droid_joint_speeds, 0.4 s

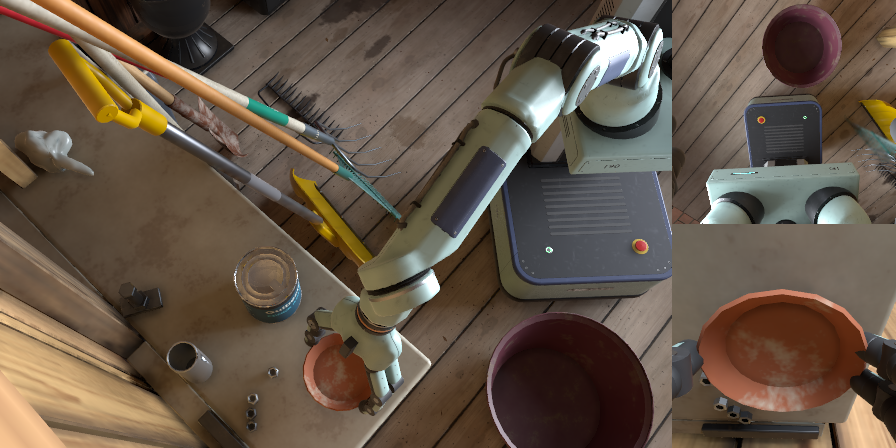R joints 31 33 -11 57 -31 67 -99, 608 -758 986, 23 -25 -94, 74 68 0, 109, tips 0 -70 176, 15 59 178, -15 64 178. L joints -47 42 -20 33 -73 158 51, 532 -27 1282, 0 0 -100, 0 -100 0, 152, tips 0 92 177, 15 -91 178, -15 -91 178. Torso joints 433. Camera 769 -769 1990, -38 1 -93, 4 100 -1

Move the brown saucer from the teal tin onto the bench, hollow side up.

[0.00, 0.00, 0.00, 0.01, 0.01, -0.02, 0.01, 0.38, 0.000, 0.000, 0.000, 0.000, 0.000, 0.000, 0.000, 0.000, 0.000, 0.00, 0.00, 0.00, 0.00, 0.00, 0.00, 0.00, 0.00, 0.000, 0.000, 0.000, 0.000, 0.000, 0.000, 0.000, 0.000, 0.000, 0.000]
